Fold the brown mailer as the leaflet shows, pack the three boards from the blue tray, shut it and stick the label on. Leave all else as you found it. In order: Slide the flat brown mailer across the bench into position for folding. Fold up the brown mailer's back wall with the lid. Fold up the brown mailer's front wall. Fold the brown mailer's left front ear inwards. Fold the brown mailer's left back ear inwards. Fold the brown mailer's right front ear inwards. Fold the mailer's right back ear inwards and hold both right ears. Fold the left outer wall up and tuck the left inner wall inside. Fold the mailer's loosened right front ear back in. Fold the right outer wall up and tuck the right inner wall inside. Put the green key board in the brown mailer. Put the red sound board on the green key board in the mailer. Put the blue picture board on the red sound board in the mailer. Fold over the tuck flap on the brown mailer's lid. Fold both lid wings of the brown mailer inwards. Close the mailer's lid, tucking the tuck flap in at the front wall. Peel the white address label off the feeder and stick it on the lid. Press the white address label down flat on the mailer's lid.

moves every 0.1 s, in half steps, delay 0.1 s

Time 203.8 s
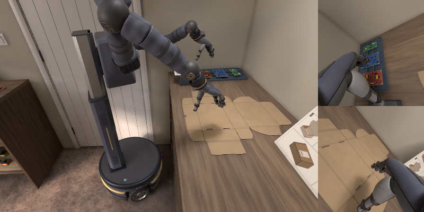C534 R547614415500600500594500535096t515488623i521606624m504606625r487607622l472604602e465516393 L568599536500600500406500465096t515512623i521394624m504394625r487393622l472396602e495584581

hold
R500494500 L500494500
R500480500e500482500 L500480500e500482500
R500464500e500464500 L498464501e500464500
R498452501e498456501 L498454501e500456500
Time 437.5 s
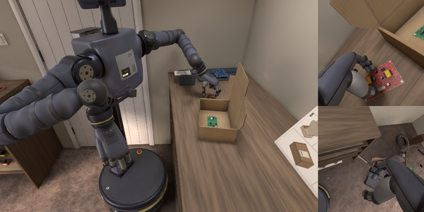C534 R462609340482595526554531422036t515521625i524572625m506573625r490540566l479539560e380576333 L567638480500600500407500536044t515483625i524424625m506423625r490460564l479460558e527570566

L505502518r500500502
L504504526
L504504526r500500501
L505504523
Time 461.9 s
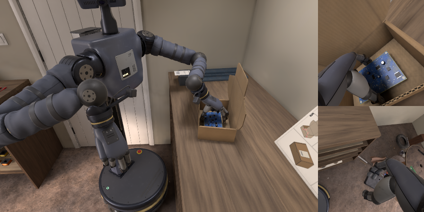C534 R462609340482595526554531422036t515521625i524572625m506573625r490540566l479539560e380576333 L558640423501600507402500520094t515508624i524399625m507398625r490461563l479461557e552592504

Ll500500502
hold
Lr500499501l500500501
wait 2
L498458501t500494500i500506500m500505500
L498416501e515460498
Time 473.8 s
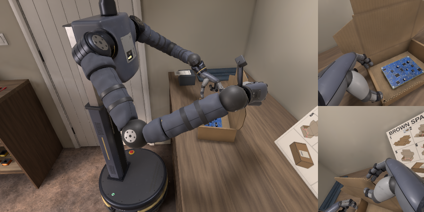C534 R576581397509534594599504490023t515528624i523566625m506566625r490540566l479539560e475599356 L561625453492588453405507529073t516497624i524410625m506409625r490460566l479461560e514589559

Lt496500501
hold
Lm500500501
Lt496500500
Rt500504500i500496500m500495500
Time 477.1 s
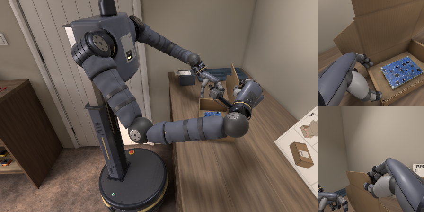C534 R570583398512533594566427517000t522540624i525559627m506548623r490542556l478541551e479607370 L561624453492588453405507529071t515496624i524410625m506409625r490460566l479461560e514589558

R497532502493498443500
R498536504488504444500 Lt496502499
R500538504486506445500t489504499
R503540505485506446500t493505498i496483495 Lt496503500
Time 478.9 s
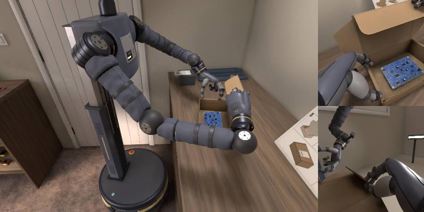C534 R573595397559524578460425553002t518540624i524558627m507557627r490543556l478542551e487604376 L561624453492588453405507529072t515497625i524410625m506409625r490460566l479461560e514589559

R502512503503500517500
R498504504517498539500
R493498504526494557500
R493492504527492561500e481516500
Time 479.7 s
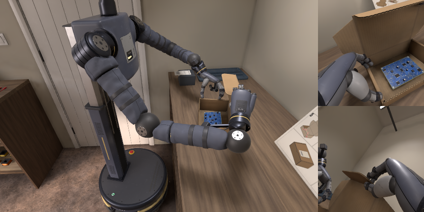C534 R570590398532531590518405526000t520541623i524557627m507554626r490543556l478542551e482608376 L562625453492588453405507529074t515498624i524410625m506409625r490460566l479461560e514589559

R504480500514492564500
R506480498510492565500 Lt497502500
R506484498508496550500 Lt497501500m500500501
R502492499503500524500
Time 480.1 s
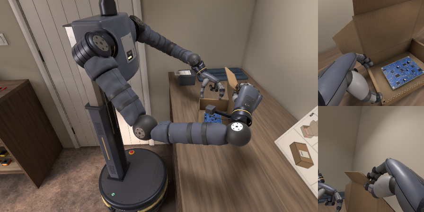C534 R570586398514533593554419520000t520539624i524556627m507552625r490543556l478542551e480607373 L562624453492588453405507529074t515499624i524410625m507410625r490460566l479461560e514589559

R500498500 Lt497500500m499499501
hold
Lt498500500
Rt500505498i500498499m499496498 Lt500490501i500508500m500509500
Rt499500500i500499500m500500501 Lt500486501i500512500m500512500
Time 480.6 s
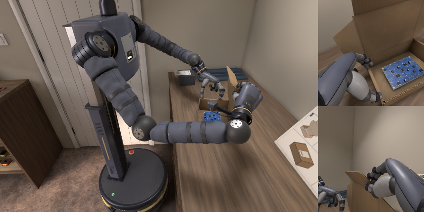C534 R570586398513533594559422519000t520539624i524556627m507551625r490543556l478542551e480607372 L562624453492588453405507529074t514498624i524410625m506409626r490460566l479461560e514589559

Rt500499500i500502500m500502500 Li500512500m500512500
R502500499t500498500i500503500m500504500 Lt500488500i500512500m500512500
Rt501497499i500506500m500505499 Lt500490500i500505500m500506500
Rt499492500i499510500m500511500r500499502l500499501 Lt498490500i500506500m500506500
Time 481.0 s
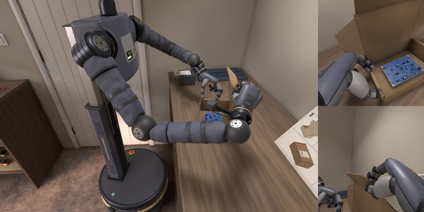C534 R570585398513533594559422519004t520536624i524558627m507554625r490543556l478542551e480607372 L561625453492588453405507530049t517490625i524425626m506425626r490460566l479461560e514589559

Rt497486500i499512499m500516500r500497503l501498505 Lt498489500i500504500m500504500
Rt496489501r500498506l500499503
Rt496495500r500499504l501498506 Lt498492500i500501500m500501500
Lt499496499i499503499m500503499r500500499l500500499
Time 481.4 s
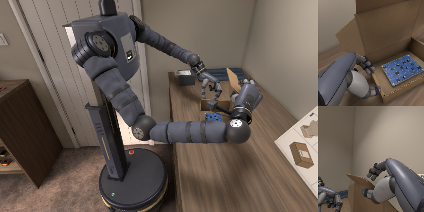C534 R570585398513533594559422520031t517524624i523570626m507570625r490540561l478540555e480607372 L561625453492588453405507529038t516483625i524430626m506430626r490460566l479461560e514589559

Rt499500500i501500500r500500502 Lt499495499r500500497l500500497
Ri500499500r500500502l500500502 Lt499495499
Rr500500502 Lr500500497l501500497
Rr500500502 Lr500500497l501499498
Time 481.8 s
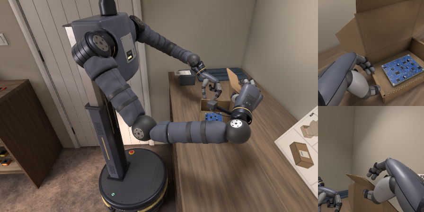C534 R570585398513533594559422520031t515524624i523570626m507570625r490540564l478539559e480607372 L561625453492588453405507529034t516482624i523433625m506432625r490460562l479461556e514589559

Rr500500502 Ll500499498
Rr500500502 Lr500499498
R499496484
R496488460 Ll500500499
R493484440501506509500 L503494505
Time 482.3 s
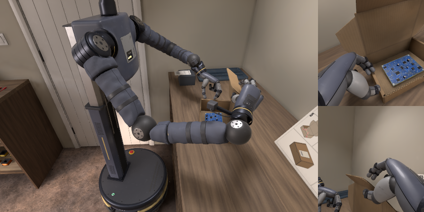C534 R569584394513533593559422520031t515524624i523570626m507570625r490540566l478539559e480606370 L561625453492588453405507529034t517482624i523433625m506432625r490459560l478460555e514589559

R492490434502518525500 L507472519497498499500
R489500438502530541500e441508452 L515452535487490501500
R487506449501538551500 L524446549471478506500t500498500
R488508458502542556500 L529446557457470511500i501498500m500498500r500501506l501501505
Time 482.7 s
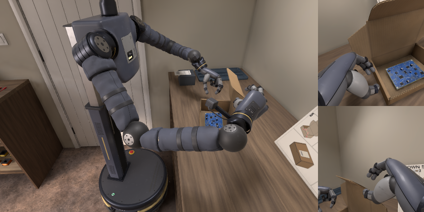C534 R568584381522537590581442504031t515524624i523570626m507570625r490540566l478539559e469607360 L565617459495582444402508520031t516478624i523433625m506433625r490459560l478460554e510585566

R491510459501542558500 L536448560451466512500i501497501r500501505e452484551
R492512458501542558500 L541450554453468511500r500500504
R493512455503544557500 L546448542460472508500t499499500r500500502
R494526468503538550500 L549448526471480506500l500500501
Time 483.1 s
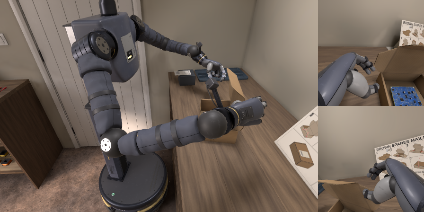C534 R567586373530547583595476479031t515524624i523570626m507570625r490540566l478539559e458603351 L572606469504561421400503498032t516477624i524430625m506431625r490460565l479461559e503583574

R498550489503528538500 L555448508485488502500
R504552502501516523500 L546460497
R504526502499508510500 L524482497
R500506500
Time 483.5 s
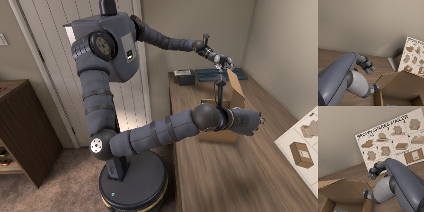C534 R567596370533553578592500461031t515524624i523570626m507570625r490540566l478539559e453599345 L583596470509553416401500490031t515476624i524430626m506431625r490460566l479461560e506582572

L498500501500500500500
hold
hold
L500500500
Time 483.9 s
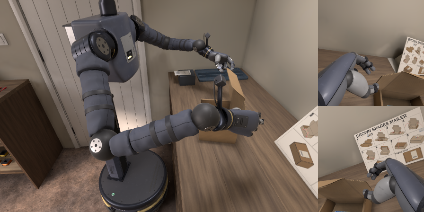C534 R566595370533553578592500461031t515524624i523570626m507570625r490540566l478539559e453599345 L583596471509553416401500490031t515476624i524430626m506431625r490460566l479461560e506582572

hold
R499500503
hold
hold
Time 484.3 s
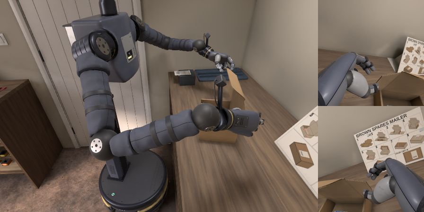C534 R566596370533553578592500461031t515524624i523570626m507570625r490540566l478539559e453599345 L582596471509553416401500490031t515476624i524430626m506431625r490460566l479461560e506582572

R500500500
hold
R501500502 L502502496
R510510508 L511508479500504500500
R517522515500498500500 L519514462500508500500
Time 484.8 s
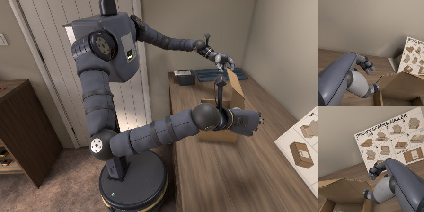C534 R567596371533553578592500461031t515524624i523570626m507570625r490540566l478539559e453600346 L583596469508553416400500491031t515476624i524430626m506431625r490460566l479461560e507582571

R517524520 L517520456
R516520521 L510522460500502500500
R510516524 L504520465500502500500
R506514525 L500518469
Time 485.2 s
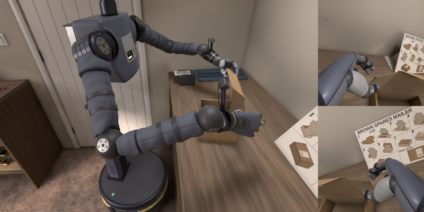C534 R571601376532553578592500462031t515524624i523570626m507570625r490540566l478539559e456602349 L586601460505553415400500495031t515476624i524430626m506431625r490460566l479461560e511587563

R504508514 L500512481
hold
R501500502
hold
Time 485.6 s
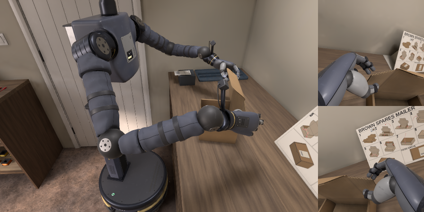C534 R571602377532553578592500462031t515524624i523570626m507570625r490540566l478539559e456603349 L586602457505553415400500495031t515476624i524430626m506431625r490460566l479461560e512589561

hold
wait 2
R497498499
R497498499
hold
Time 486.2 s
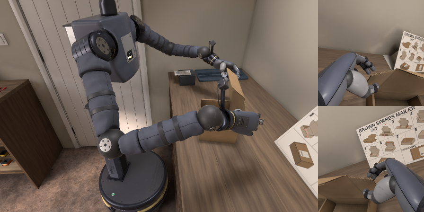C534 R571602378532553578592500462031t515524624i523570626m507570625r490540566l478539559e456603349 L586602457505553415400500495031t515476624i524430626m506431625r490460566l479461560e512589561

hold
Rt500504500i500495500m499496500 Lt500497501i500505500m500503501
Ri500494500m499495500 Lt500496501i500506500m500504501
R500500500t500504500i500494500m500495500 Lt500495500i500506500m500505500
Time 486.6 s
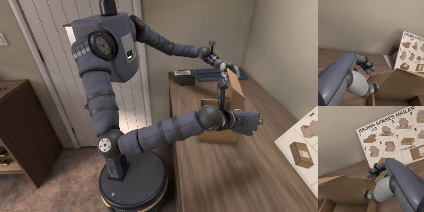C534 R571602378532553578592500462027t516525624i523567626m506568625r490540566l478539559e456603349 L586602457505553415400500495028t515475625i524432626m506432625r490460566l479461560e512589561

Rt499504500i500494500m500495500 Lt500494500i500506500m500506500
Ri500494500m500495500 Lt500494500i500506500m500506500
Rt500504500i500494500m500495500 Lt500495500i500506500m500505500
Rt500504500i500494500m500495500 Lt500494500i500506500m500506500
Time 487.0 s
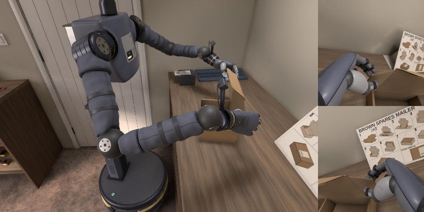C534 R571602377532553578592500462016t515530624i523560626m506562625r490540566l478539559e456603349 L586602457505553415400500495014t515468625i524440626m506439626r490460566l479461560e512589561

Rt500504500i500494500m500495500 Lt500494500i500506500m500506500
Rt500504500i500494499m500495500 Lt500494500i500507500m500506500
Rt500504500i500495499m500495500 Lt500494499m500506499
Rt500504500i500499499m500495500 Lt500497499i499502499m500501499
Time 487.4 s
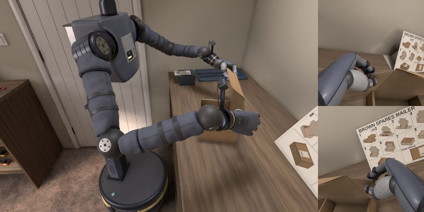C534 R571602377532553578592500462003t515535624i524552625m506555625r490540566l478539559e456603349 L586602457505553415400500495001t515462625i525447626m506446626r490460566l479461560e512589561

Rt500504500m500495500 Lt501491497i498504498m500503498r500500499l500500499
Rt500501500i500499500m500499500 Lt502485495i498506497m499506497r500500497l500500497
Rt501507498i499496499m500497498r500500499 Lt502482493i498508496m499508496l501500497
Rt501513495i498493498m499494496r500500497l501500497 Lr500500497
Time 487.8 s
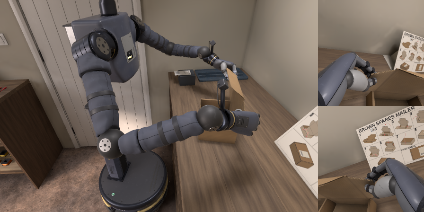C534 R571602377532553578592500462001t515537625i524552625m506553626r490540566l478539559e456603349 L586602457505553415400500495000t515461624i524448626m506446625r491460564l479461558e512589561

Rt502517493i498492497m499492495 Li498509497m499509496r500500497l501499497
Rr500500497
Ri498492497m500491496r500500497l501501498 Lr500500497l500500498
Rl501501498 Lr499500497l500500498
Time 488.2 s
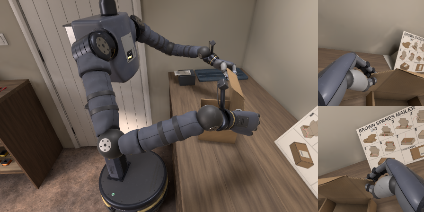C534 R571602378532553578592500462000t515539624i524551625m506553625r490540562l479539556e456603349 L586602457505553415400500495000t515461624i524448626m505447625r491460561l479460554e512589561

Rr500500497l500501498
Lr500499497l500499498
R497500502500504500500r500501497l500500498 L497500499500498500500
R483500506500518500500 L482502497500484500500
R469500515500532500500t501516494r500501498l500501498 L466502495500468500500r499499499l500499499e470552479
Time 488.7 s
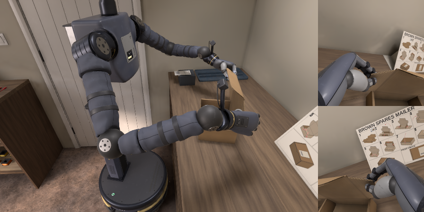C534 R571602378535553577591500459000t515538624i523551625m507552625r490540558l479540553e454604350 L586602457507553416400500492000t515461624i524448626m505447625r490459557l479460552e510591560

R462500522500540500500 L459502491500460500500
R463502528502542499500 L462500484500458500500
R472502534502542499500m498491495r499501499l500501499 L465502477498458501500r500498499
R478504540503542501500 L466502472497460499500
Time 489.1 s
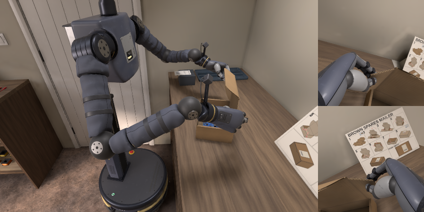C534 R563602381556553563575499434000t514539624i523551625m507552626r490541557l478541552e445614360 L579603457531554422407500463000t514460624i524448626m505448625r490459557l478459551e503605550

R482504542501542502500 L468502468499462498500e487550416
R483504544500542500500t503515495r500502499 L470502464500464500500t500482493m501505497e493540410
R489506547500540500500 L474502459498464501500e494534404
R496506550503536501500e517524598 L475504457498466501500
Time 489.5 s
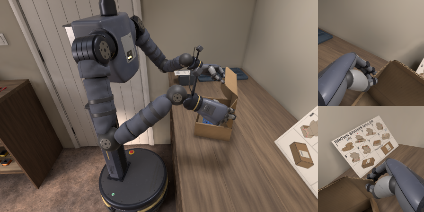C534 R559602387574553542550499413000t515539624i523552626m506552625r490543556l478542551e445624383 L574603452554553434422500437000t518462625i525445627m506448625r490457556l478459551e501614532

R503506550503536501500e525512567 L476506458500472500500
R504506547500534500500i498490496m500495497e528504541 L478510464500478500500t496482493i497512495
R495512541500522500500e513500513 L475516471498488501500
R486520535502510499500e493498488 L472522478497494499500
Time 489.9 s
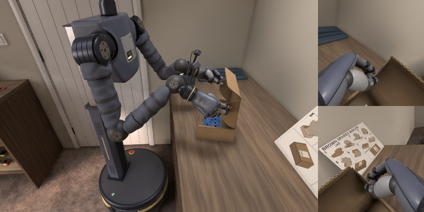C534 R559603394583553520524499403001t517537624i524555627m506552625r490543556l478542551e449625392 L570603447568552448439501421002t518462625i525443627m507446625r490457556l478459551e498617518

R481526526503500498500e476498473 L469528484497500499500
R480530520503496498500t498516494m499492496e465502477 L469534489497506499500
R480536517502494496500e456502487 L473538491497510499500
R482538516503492498500 L477538493497510499500
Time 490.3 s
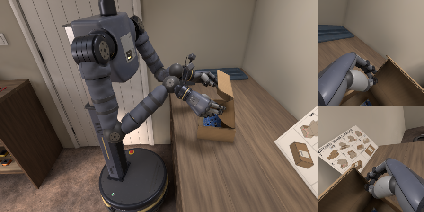C534 R553607396586549516519499402002t516537624i525556627m507553625r490543556l478542551e441625388 L564607447572548449442501419003t517462625i526441627m507446626r490457556l478459551e493620520

R484540512503490498500 L481540496497510499500
R488542507503488498500 L483542496497512499500
R490544504503486498500 L486542500497516499500
R490544499503484498500 L489540502497518499500
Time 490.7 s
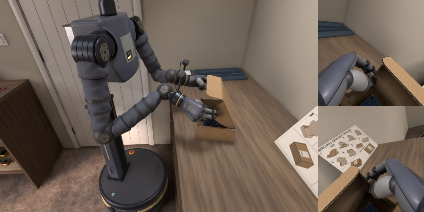C534 R549612397587545519522499403002t515537624i525557627m507553625r490543556l478542551e433625387 L560613449571545446440500420003t516462625i526441627m507446626r490457556l478459551e489621525

R489542498503482498500t502516494i496485494 L492538505497518499500
R490538495503480498500 L493536507497518499500e494490554
R496528498 L497526502498514501500t502482493i495516494
Rt504518494 L500514496499510503500
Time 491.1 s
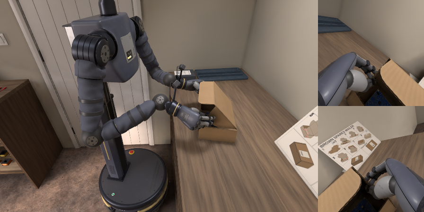C534 R546619396587540529533499406003t514536624i526555626m507553625r490543556l478542551e423622379 L558620451567541438432501427003t512462625i526443627m507445626r490457556l478459551e486620537

Lt505481494
hold
Rt504514496i497490497m499494498
R502500503t501505499i499497499m499498499
R503492505t500499500i500501500m500501500e512496481 Lt506481493
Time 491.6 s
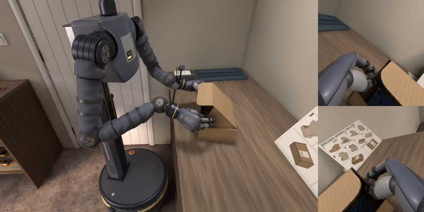C534 R546620396587540530533499406003t514535624i526555626m507553625r490543556l478542551e423622379 L558620451566541437431500428003t512463625i525443627m507445626r490457556l478459551e485620537

R505492504t500498500i500502500m500502500e512496481
Rt500497500i500503500m501504500e505498490
Rt500496500i500504500m501505500 Li496516494
R498500501t500489500i499513499m500513500r500498504l501498503
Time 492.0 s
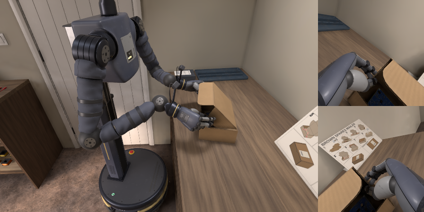C534 R546619396586541531534500406010t514532625i526559627m507556626r490543556l478542551e424622377 L558620451566541437431500428003t515462625i525443627m507445626r490457556l478459551e486620537

R483498503t501482499i500522498m499516499r500499503l500499503
R464496506t501476500i499529496m499520500r500498507l500499504
R452496502499498503500t501474500i498526498m499522501r500499504l500499502
R451494493498494504500i498517500m500523500r500500504l501498504
